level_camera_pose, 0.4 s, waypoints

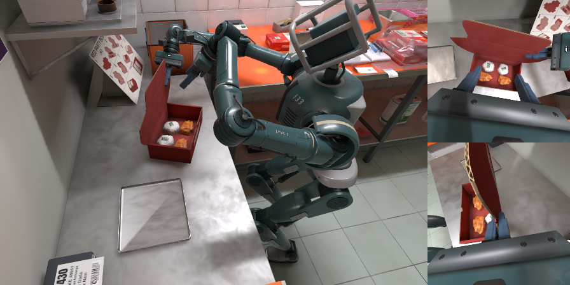R -183 587 920, -17 67 -72, -99 -10 14, 3. L -78 479 783, -62 78 11, 17 0 98, 73. Base. Camera 1588, 2 71 70, 100 -3 0
R454647480483567428401490514003 L480620446438578511517500598073 B500500500

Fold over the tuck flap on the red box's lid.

R460648479470564429406470513000 L463614453437577511517500598067
